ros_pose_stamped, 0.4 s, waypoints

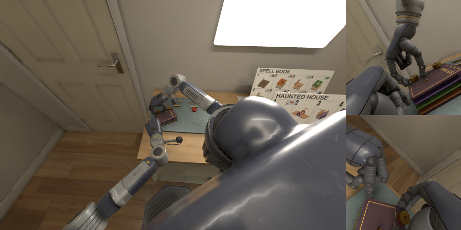R 494 -291 68, 0 0 -100, 56 83 0, 35, tips 15 22 124, 24 71 125, 7 72 125, -10 40 66, -22 39 59. L 439 -237 54, 54 -37 -76, -73 24 -63, 0, tips 21 -44 80, 18 -46 124, 6 -43 74, -10 -40 66, -22 -39 60. Base. Head -41 52. Camera 90 -52 627, 46 -41 -79, -66 -75 0
right_pose: {position: {x: 0.4944, y: -0.2910, z: 0.0681}, orientation: {x: -0.292, y: -0.957, z: -0.001, w: 0.001}}
right_gripper: {position: 0.0347}
right_thumb: {thumb_x: 0.0152, thumb_y: 0.0219, thumb_z: 0.1239}
right_index: {index_x: 0.0240, index_y: 0.0714, index_z: 0.1254}
right_middle: {middle_x: 0.0066, middle_y: 0.0718, middle_z: 0.1249}
right_ring: {ring_x: -0.0098, ring_y: 0.0399, ring_z: 0.0660}
right_little: {little_x: -0.0216, little_y: 0.0389, little_z: 0.0594}
left_pose: {position: {x: 0.4387, y: -0.2374, z: 0.0539}, orientation: {x: -0.525, y: 0.778, z: -0.321, w: 0.128}}
left_gripper: {position: 0.0000}
left_thumb: {thumb_x: 0.0207, thumb_y: -0.0438, thumb_z: 0.0803}
left_index: {index_x: 0.0177, index_y: -0.0462, index_z: 0.1240}
left_middle: {middle_x: 0.0062, middle_y: -0.0434, middle_z: 0.0745}
left_ring: {ring_x: -0.0101, ring_y: -0.0401, ring_z: 0.0662}
left_little: {little_x: -0.0224, little_y: -0.0391, little_z: 0.0599}
base: {forward: 0.0000, left: 0.0000, turn_left: 0.000}
head: {pan: -0.720, tilt: 0.902}

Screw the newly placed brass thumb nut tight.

right_pose: {position: {x: 0.4967, y: -0.2932, z: 0.0734}, orientation: {x: -0.190, y: -0.982, z: -0.002, w: 0.001}}
right_gripper: {position: 0.0349}
right_thumb: {thumb_x: 0.0146, thumb_y: 0.0221, thumb_z: 0.1240}
right_index: {index_x: 0.0240, index_y: 0.0716, index_z: 0.1255}
right_middle: {middle_x: 0.0068, middle_y: 0.0725, middle_z: 0.1252}
right_ring: {ring_x: -0.0099, ring_y: 0.0399, ring_z: 0.0655}
right_little: {little_x: -0.0207, little_y: 0.0388, little_z: 0.0588}
left_pose: {position: {x: 0.4384, y: -0.2373, z: 0.0547}, orientation: {x: -0.525, y: 0.778, z: -0.321, w: 0.128}}
left_gripper: {position: 0.0002}
left_thumb: {thumb_x: 0.0207, thumb_y: -0.0440, thumb_z: 0.0802}
left_index: {index_x: 0.0173, index_y: -0.0481, index_z: 0.1243}
left_middle: {middle_x: 0.0065, middle_y: -0.0431, middle_z: 0.0744}
left_ring: {ring_x: -0.0102, ring_y: -0.0401, ring_z: 0.0662}
left_little: {little_x: -0.0222, little_y: -0.0390, little_z: 0.0605}
base: {forward: -0.0004, left: 0.0001, turn_left: 0.000}
head: {pan: -0.706, tilt: 0.901}
